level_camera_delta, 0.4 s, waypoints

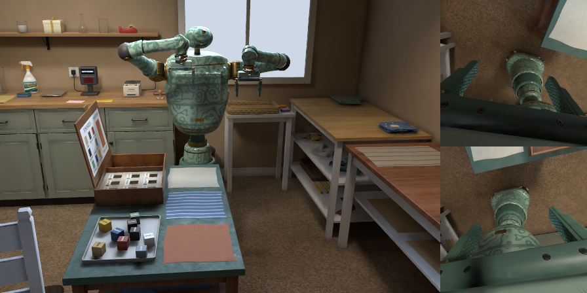R -204 391 2128, 0 100 0, -99 0 -14, 110. L 152 437 2074, 0 100 0, -99 0 -14, 110. Base. Camera 834, 0 33 94, 100 -1 0

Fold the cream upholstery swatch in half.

R499500500 L499500500 B501551488
